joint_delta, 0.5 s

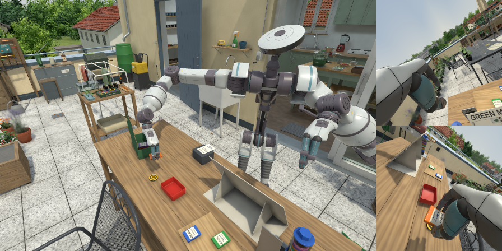R joints 91 99 -104 99 119 -43 -55, 460 -634 164, 2 0 -100, 79 61 1, 50, tips 21 21 153, 30 91 155, 6 91 154. L joints 63 37 -35 118 41 -79 32, 706 105 471, 38 -14 -91, -85 33 -41, 23, tips 21 -28 153, 23 -88 154, 9 -54 93. Torso joints 569. Base. Camera 1346 -105 934, -83 -28 -49, -31 95 -2

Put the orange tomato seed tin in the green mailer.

R520586471451569448378485t501515498i500491499m500496499 L500500499500499499500500t500500500i500500500m500500501 B500500500
